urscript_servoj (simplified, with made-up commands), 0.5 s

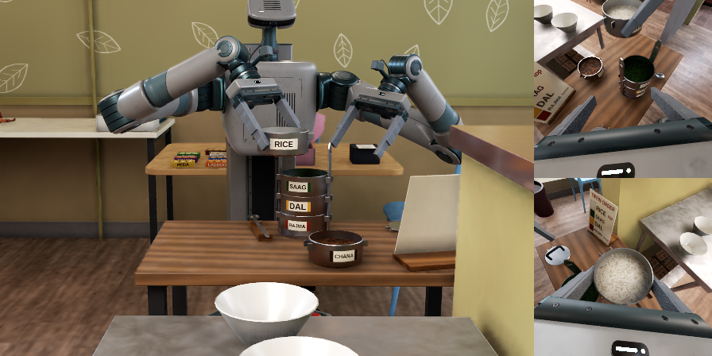R joints 85 33 -61 102 -109 80 27, 730 -81 247, 53 40 -75, 61 -79 0, 117. L joints 63 38 -34 116 -98 91 11, 616 127 211, 32 -58 -75, -81 -57 10, 128. Torso joints 599. Base. Camera 2217 -369 464, -97 16 -20, 17 99 0
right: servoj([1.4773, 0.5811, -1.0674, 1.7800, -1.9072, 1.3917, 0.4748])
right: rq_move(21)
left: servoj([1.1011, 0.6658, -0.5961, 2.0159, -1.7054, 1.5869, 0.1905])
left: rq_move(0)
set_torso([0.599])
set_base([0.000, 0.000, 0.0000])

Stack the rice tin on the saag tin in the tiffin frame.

right: servoj([1.5935, 0.3897, -1.1369, 2.0197, -2.0568, 1.7294, 1.1582])
right: rq_move(46)
left: servoj([0.9984, 0.7577, -0.5641, 2.1009, -1.8514, 1.5950, 0.5480])
